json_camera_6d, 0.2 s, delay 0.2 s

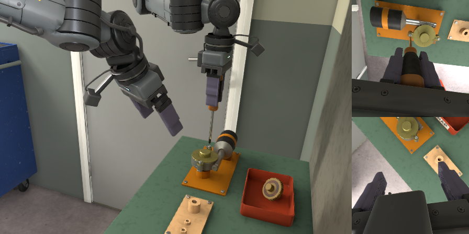R -34 4 643, 36 68 64, 62 34 -71, 94. L 95 -46 759, -4 92 40, -40 35 -85, 28. Base. Camera 461, 5 -92 -40
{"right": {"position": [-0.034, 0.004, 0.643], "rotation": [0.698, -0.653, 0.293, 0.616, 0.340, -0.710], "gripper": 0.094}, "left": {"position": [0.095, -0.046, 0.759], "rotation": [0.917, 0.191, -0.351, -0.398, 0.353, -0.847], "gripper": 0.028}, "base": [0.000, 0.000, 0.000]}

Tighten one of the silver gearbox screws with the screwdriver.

{"right": {"position": [-0.033, 0.003, 0.643], "rotation": [0.698, -0.653, 0.293, 0.616, 0.340, -0.711], "gripper": 0.094}, "left": {"position": [0.096, -0.042, 0.761], "rotation": [0.917, 0.190, -0.351, -0.397, 0.352, -0.848], "gripper": 0.000}, "base": [0.000, 0.000, 0.000]}
